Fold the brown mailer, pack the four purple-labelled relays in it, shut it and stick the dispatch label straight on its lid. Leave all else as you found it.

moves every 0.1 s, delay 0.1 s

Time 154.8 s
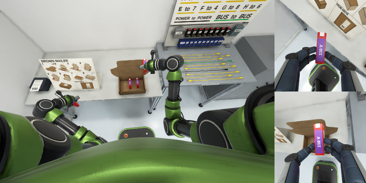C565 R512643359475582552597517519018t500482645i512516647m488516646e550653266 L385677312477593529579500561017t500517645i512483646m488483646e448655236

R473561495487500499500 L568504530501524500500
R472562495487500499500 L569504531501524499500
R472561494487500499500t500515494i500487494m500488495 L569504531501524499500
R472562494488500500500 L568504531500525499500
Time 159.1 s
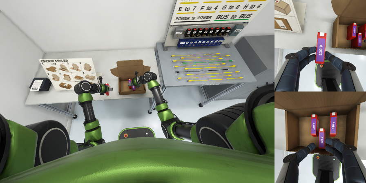C565 R492695356482594528597513521025t500479645i512521647m488520646e547654262 L440682338498593537600500506017t500517645i512483646m488483646e443655235

R507452513523473473500 L557510528500499500500
R507455513523472472500 L558510528501499500500
R507456513523472471500 L557510527
R507456513524472471500 L549508523
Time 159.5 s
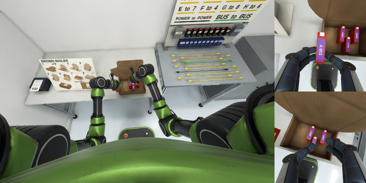C565 R495678361498587549585476548027t500478645i512522647m488521646e544653267 L459685347497593537600501507017t500517645i512483646m488483646e442655241

R508457513524472472500 L538506518
R508457512524472472500 L522503510
R508457512524473472500 L511501504
R508457512524473472500
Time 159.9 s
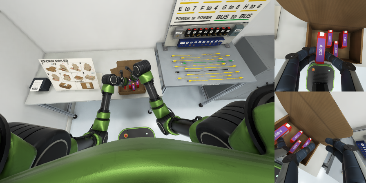C565 R497663366504569572551437558027t500478645i512522647m488521646e541652268 L473688354497593537600501507017t500517645i512483646m488483646e443655248

R508459512523473473500
R508465511520477476500
R506473509516482481500
R504483505510489488500
